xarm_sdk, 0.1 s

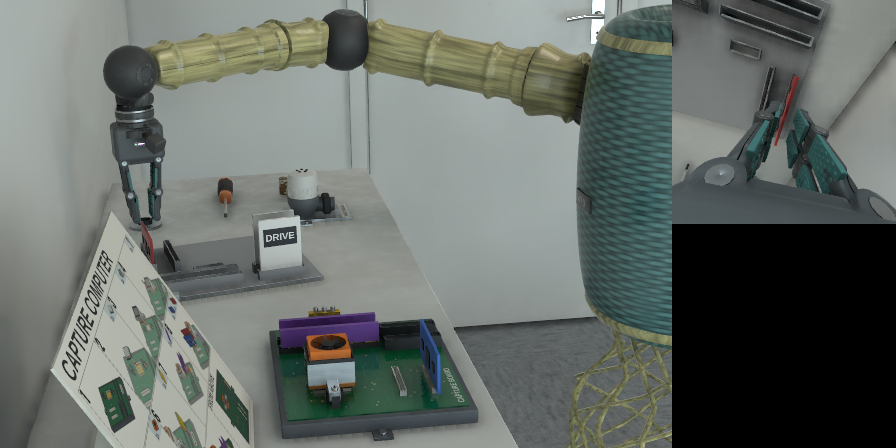R 895 -204 107, -1 1 -100, 98 20 -1, 20. Camera 766 1522 626, -11 -94 -31, -99 12 -3
arm.set_servo_cartesian([894.5, -203.7, 107.5, -179.7, -0.5, 101.3])
arm.set_gripper_position(152)

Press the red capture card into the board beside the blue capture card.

arm.set_servo_cartesian([896.5, -205.7, 100.6, -180.0, -0.2, 101.3])
